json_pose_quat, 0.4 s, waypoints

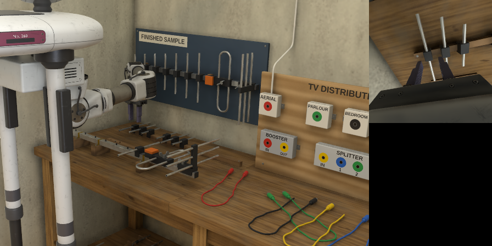R 805 341 77, 0 -1 -100, 6 -100 1, 40. Base. Camera -581 -1287 665, 70 66 -27, 69 -72 3
{"arm": {"position": [0.805, 0.341, 0.077], "rotation": [0.003, 1.000, 0.029, -0.003], "gripper": 0.040}, "base": [0.000, 0.000, 0.000]}

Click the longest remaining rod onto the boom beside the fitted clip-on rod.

{"arm": {"position": [0.812, 0.347, 0.066], "rotation": [0.002, 1.000, 0.029, 0.001]}}
